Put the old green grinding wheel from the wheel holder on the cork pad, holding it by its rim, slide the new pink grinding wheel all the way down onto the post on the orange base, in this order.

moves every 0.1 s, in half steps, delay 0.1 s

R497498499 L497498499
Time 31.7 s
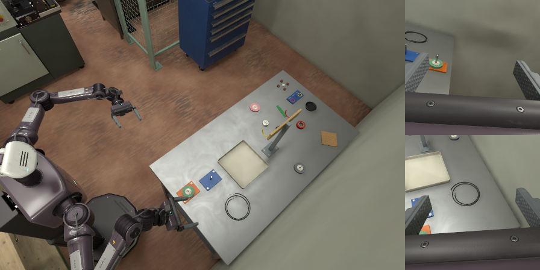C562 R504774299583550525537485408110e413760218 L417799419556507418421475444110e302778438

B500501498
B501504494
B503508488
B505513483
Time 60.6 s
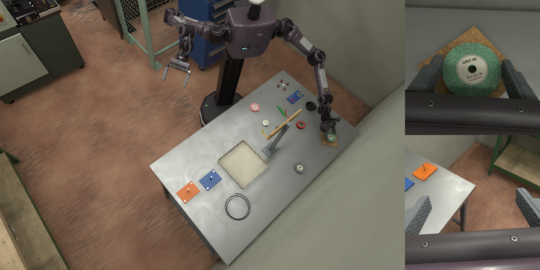C562 R474774471470550419405485526110e465760593 L750877446543568440419500441074e708795556

L503510498
L502512499499500498520
hold
L499500503
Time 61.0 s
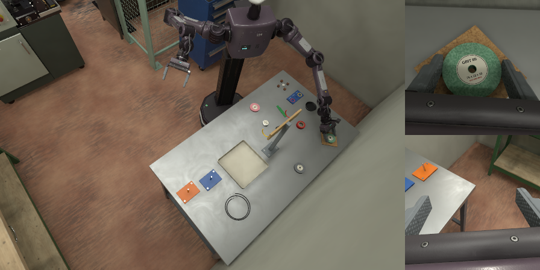C562 R474774472470550419405485526110e465760593 L750879445544567440419500441074e705797553

hold
hold
hold
L501498502
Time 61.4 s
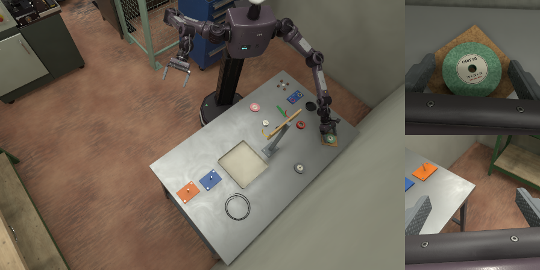C562 R474774472470550419405485526110e465760593 L750880445544567440419500441094e705797553

hold
hold
hold
L499478503
L493458504
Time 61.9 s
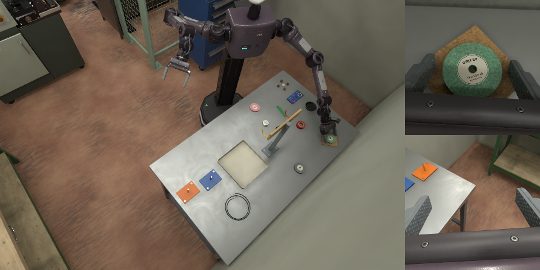C562 R474774471470550419405485526110e465760593 L750879445544567440419500441094e705797553

L466452513500504500500
L435460524500510500500
L414474532500516500500
L399488533501520502500
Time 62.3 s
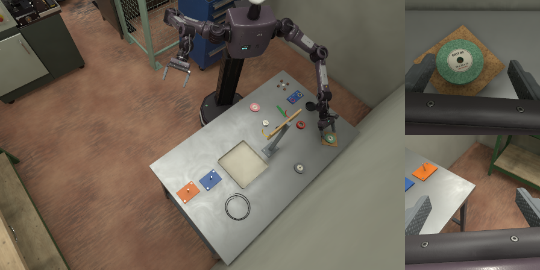C562 R474774472470550419405485526110e465760593 L741870448541567438416500445094e711792560

L392496533501522502500
L393500535500520500500
L394502536500520500500
L394498536498520501500
